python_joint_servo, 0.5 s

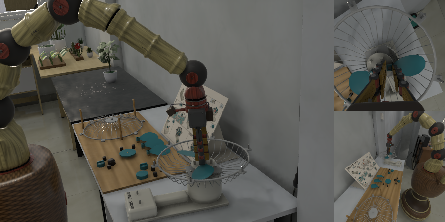R joints 25 27 23 78 3 50 -3, 638 -274 906, 5 2 -100, -41 -91 -4, 16. Torso joints 169. Base. Camera 207 -1337 1476, 28 90 -33, 94 -32 -8
arm.servo_j([0.443, 0.476, 0.402, 1.358, 0.055, 0.867, -0.055])
arm.gripper.move(0.016)
torso.move(0.169)
base.move(0.000, 0.000, 0.000)

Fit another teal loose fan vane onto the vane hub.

arm.servo_j([0.446, 0.473, 0.399, 1.357, 0.055, 0.874, -0.058])
arm.gripper.move(0.020)
